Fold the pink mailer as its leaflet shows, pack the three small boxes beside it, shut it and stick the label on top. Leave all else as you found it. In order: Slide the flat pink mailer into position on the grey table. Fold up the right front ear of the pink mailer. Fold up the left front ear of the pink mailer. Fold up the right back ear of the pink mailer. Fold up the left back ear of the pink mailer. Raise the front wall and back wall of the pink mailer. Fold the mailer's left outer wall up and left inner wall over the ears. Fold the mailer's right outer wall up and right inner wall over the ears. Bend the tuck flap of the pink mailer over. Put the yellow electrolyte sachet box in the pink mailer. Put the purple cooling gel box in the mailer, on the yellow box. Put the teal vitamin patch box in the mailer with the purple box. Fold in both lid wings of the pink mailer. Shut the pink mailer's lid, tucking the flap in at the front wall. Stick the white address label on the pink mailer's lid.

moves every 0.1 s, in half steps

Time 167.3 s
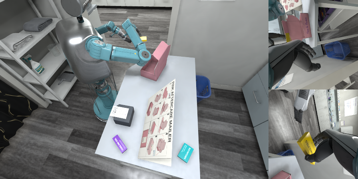C554 R503658505550587499501500600050t515514625i521579625m504579625e505643420 L477682541562567540450495586035t515479624i521428625m504428625e375670569

B500500458
B500500447
B500500438
R500500500 B500500433
B500500430
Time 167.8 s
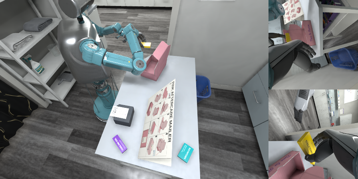C554 R510658481549587489522500598049t516514624i521579625m504579625e494643397 L493682522569567526469495595035t515479624i521428625m504428625e399670571

B500500430
B500500434
B500500441
B500500450
B500500462
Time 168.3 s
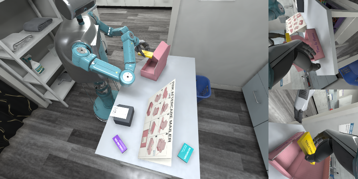C554 R512658454545587478543500590049t516514624i521579625m504579625e477643374 L504682497573567510491495599035t515479624i521428625m504428625e426670566

B500500476
B500500490
hold
hold
B500500499 E507502
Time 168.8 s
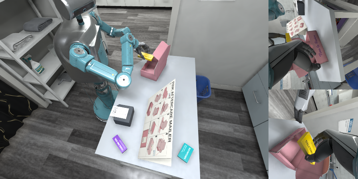C554 R512658446544587476549500587049t516514624i521579625m504579625e473643371 L506682490574567506497495600035t515479624i521428625m504428625e430670564

E530508
E562516
E590524
E604528
E597526
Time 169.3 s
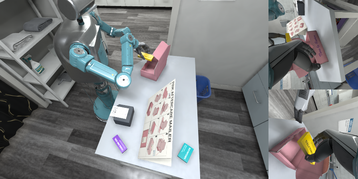C554 R512658446544587475549500587049t516514624i521579625m504579625e473643371 L506682490574567505497495600035t515479624i521428625m504428625e431670564

Rm501496500 E572519
hold
hold
hold
hold
